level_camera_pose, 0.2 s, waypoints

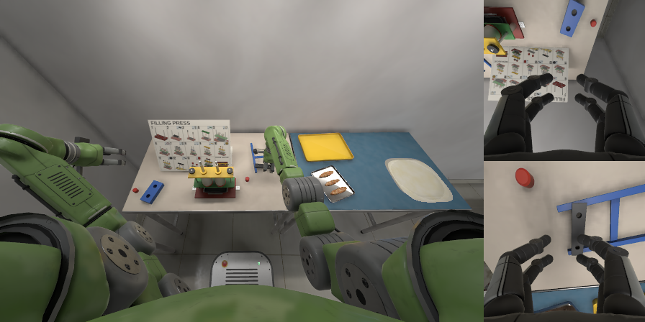R 145 763 490, 0 100 1, 10 -1 100, 40, tips 19 -28 147, 18 28 147, -18 28 146, -18 -28 146. L -463 476 339, 0 86 50, -100 0 0, 36, tips 18 26 146, 18 -26 146, -18 -26 146, -18 26 147. Base. Camera 1673, 0 82 57, 100 0 0
R536691373500600501510499600040t500500500i500500500m500500500r500500500 L384619335500586550400500500036t500500500i500500500m500500500r500500500 B500500500

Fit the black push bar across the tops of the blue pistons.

R536692375500600500510500600040t499500500r500501500 L384620337500587550400500500036r500500499 B521501499
